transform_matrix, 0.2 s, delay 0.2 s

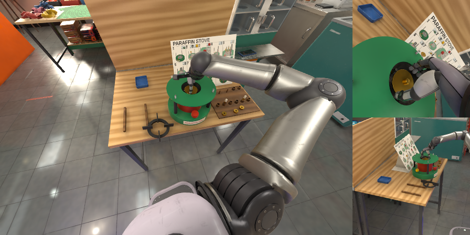R 516 -265 171, -1 0 -100, 93 -37 0, 61, tips 13 3 104, 17 76 105, 3 76 105, -11 77 102. Base. Head -22 55. Camera 117 -29 560, 53 -21 -82, -38 -93 0
matrix: 0.367 0.930 -0.006 0.516 0.930 -0.367 -0.002 -0.265 -0.003 -0.005 -1.000 0.171; gripper: 0.061; thumb: 0.013 0.003 0.104; index: 0.017 0.076 0.105; middle: 0.003 0.076 0.105; ring: -0.011 0.077 0.102
base: 0.000 0.000 0.000
head: -0.386 0.961

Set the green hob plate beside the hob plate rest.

matrix: 0.335 0.942 0.006 0.518 0.942 -0.335 0.004 -0.264 0.006 0.004 -1.000 0.159; gripper: 0.069; thumb: 0.013 -0.001 0.104; index: 0.017 0.081 0.105; middle: 0.003 0.080 0.105; ring: -0.011 0.081 0.102
head: -0.384 0.961
